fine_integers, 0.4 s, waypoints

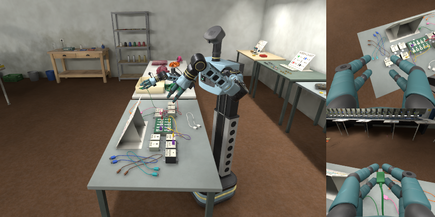R 506 -461 297, 90 -19 -39, -20 -98 0, 5, tips 19 -11 131, 19 11 131, -19 15 132, -19 -15 132. L 575 361 504, 39 -40 -83, -71 -70 0, 40, tips 19 28 131, 19 -28 131, -19 -28 131, -19 28 131. Base. Camera 989 1235 888, -34 -84 -43, -92 38 -2
50576,-46084,29655,25172,-2567,16637,500,1857,-1064,13142,1857,1055,13064,-1857,1482,13218,-1857,-1491,13222,57454,36119,50377,25916,-10799,7864,4025,1857,2833,13129,1857,-2812,13144,-1857,-2790,13103,-1857,2789,13077,0,0,0

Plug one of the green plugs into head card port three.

50204,-42823,41032,24609,-2475,17395,519,1857,-1065,13059,1857,1050,13065,-1857,-1868,11369,-1857,1962,11321,57460,36128,50374,25914,-10799,7863,4028,1857,2833,13126,1857,-2815,13139,-1857,-2780,13142,-1857,2764,13099,6,-21,0
